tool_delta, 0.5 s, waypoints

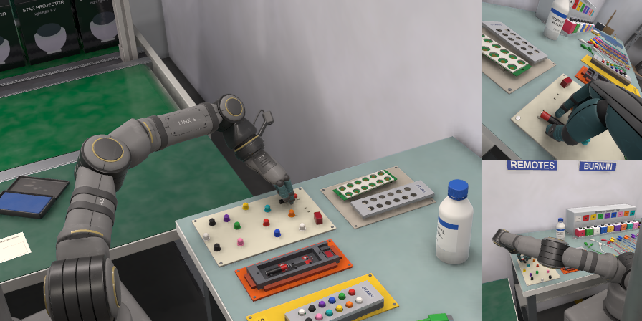R 22 953 1314, 28 95 13, 48 -2 -88, 7, tips 13 25 104, 13 54 105, 5 37 62. Base. Camera 965, -4 55 84, 100 8 0

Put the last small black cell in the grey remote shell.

R500500501500500500493t500506500i501492500m500500499 B500500500
